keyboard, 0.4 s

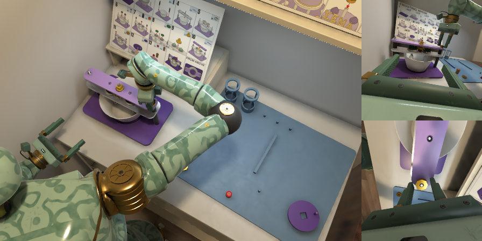R -145 1018 576, 0 100 0, 13 0 99, 42. L -428 1046 476, 70 -4 72, 72 1 -70, 110. Base. Camera 2025, -4 90 44, 100 4 0

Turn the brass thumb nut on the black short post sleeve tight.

R> q45
